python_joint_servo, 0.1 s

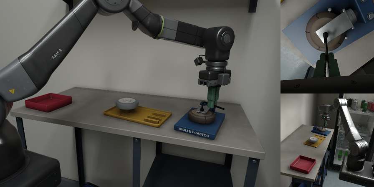R joints 45 56 44 -2 80 83, 493 -527 99, -2 -2 -100, 80 -60 0, 5. Torso joints 432. Base. Camera -221 -540 324, 89 36 -27, 38 -92 2
arm.servo_j([0.778, 0.980, 0.764, -0.028, 1.392, 1.446])
arm.gripper.move(0.005)
torso.move(0.432)
base.move(0.000, 0.000, 0.000)

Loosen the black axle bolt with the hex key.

arm.servo_j([0.779, 0.990, 0.771, -0.027, 1.376, 1.445])
arm.gripper.move(0.000)
